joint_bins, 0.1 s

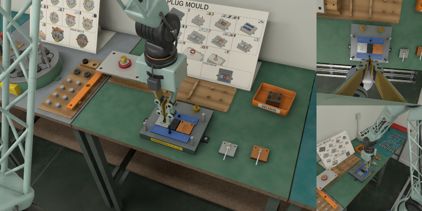R joints 13 22 132 0 26 170, 549 -118 907, 0 0 -100, -5 -100 0, 3. Torso joints 34. Base. Camera -55 -458 1672, 60 36 -72, 44 -90 -9

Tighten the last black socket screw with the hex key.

128 127 128 128 129 120 0 128 128 128 128
